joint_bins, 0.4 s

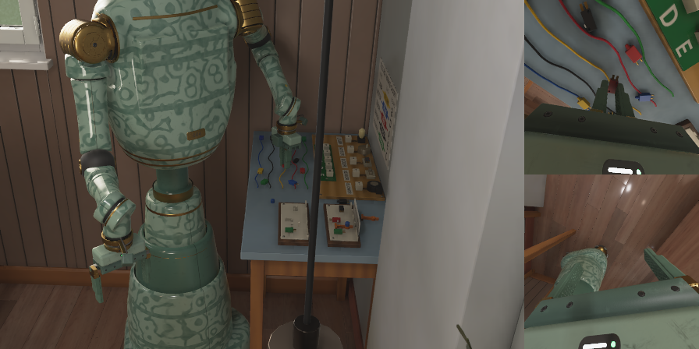R joints 9 4 17 94 138 126 118, 371 -360 62, 0 0 -100, 0 -100 0, 110. L joints -59 41 9 122 50 -70 -60, 74 396 38, 0 0 -100, 99 -10 0, 14. Torso joints 463. Base. Camera 1459 -831 972, -69 56 -47, 62 78 2

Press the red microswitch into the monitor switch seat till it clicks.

128 128 128 128 128 127 128 255 155 107 125 136 134 86 192 1 129 128 128 128
